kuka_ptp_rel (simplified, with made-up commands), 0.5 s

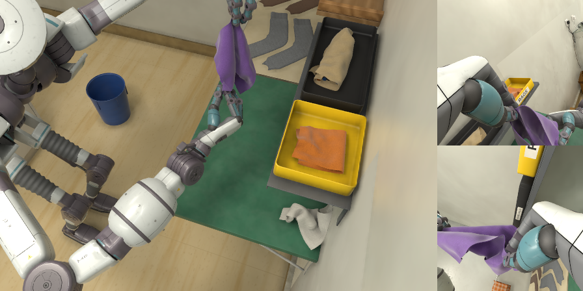R joints 109 35 -76 106 65 10 115, 734 158 1130, -31 88 37, 95 33 2, 0, tips 19 48 154, 26 63 154, 6 63 155. L joints 144 55 -62 90 109 -73 4, 747 224 1337, 18 -34 -92, -70 62 -36, 0, tips 21 -49 154, 29 -63 155, 6 -59 154. Torso joints 284. Base. Camera 962 -535 1918, -19 53 -83, 95 32 -1

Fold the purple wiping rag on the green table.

R: PTP_REL {A1 3.74, A2 4.50, A3 0.93, A4 3.59, A5 -1.73, A6 -10.69, A7 -4.31}
L: PTP_REL {A1 -2.96, A2 2.99, A3 0.30, A4 1.32, A5 1.75, A6 1.16, A7 -1.31}
L: GRIP(14.8)
L: SET_thumb({thumb_x -3.0, thumb_y 45.1, thumb_z 10.9})
L: SET_index({index_x 1.7, index_y -40.3, index_z 9.1})
L: SET_middle({middle_x -1.1, middle_y -33.5, middle_z 5.7})
SET_torso({t1 -1.4})
